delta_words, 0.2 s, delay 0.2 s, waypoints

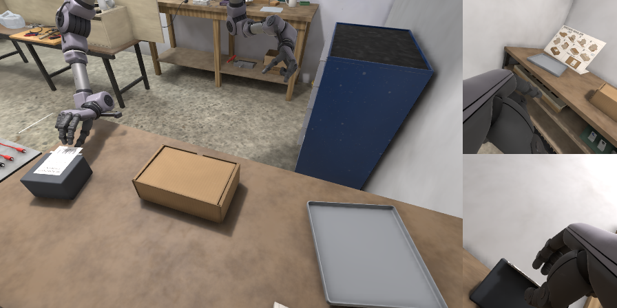R -490 479 552, -9 50 -86, 2 -86 -51, 28, tips 16 25 125, 22 68 125, 5 68 125, -11 40 66, -27 38 60. L 179 408 880, -61 57 -55, -67 0 74, 71, tips 15 12 123, 26 -103 125, 5 -44 74, -11 -40 66, -27 -38 60. Base. Camera 561, 1 69 73, 100 -1 0

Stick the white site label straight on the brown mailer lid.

R left 2 down 4 near 19 tipaway 0 close 3t499501500i500498500m500499499r500500500l500500499 L right 0 close 1t500500500i500498499m500500500r500500500l500500500 B500500500
